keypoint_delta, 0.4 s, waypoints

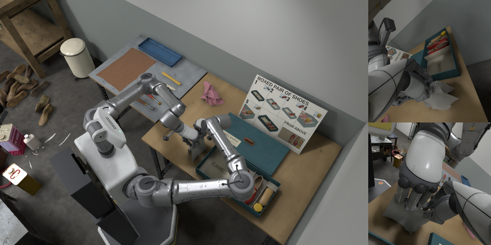R 29 1363 799, -4 100 -4, -77 0 64, 0, tips 17 40 135, 26 52 135, 5 54 135, -11 51 131. L -20 1362 741, 3 100 5, -96 1 26, 0, tips 18 -48 131, 24 -64 136, 6 -63 135, -11 -59 132. Base. Camera 1493, -4 84 55, 100 4 0

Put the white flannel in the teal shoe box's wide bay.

R613558408504500497497500503t504533485i493483492m501491496r500501500 L601559410524500496524496496t502479490i498519492m500509495r500502499 B500500500
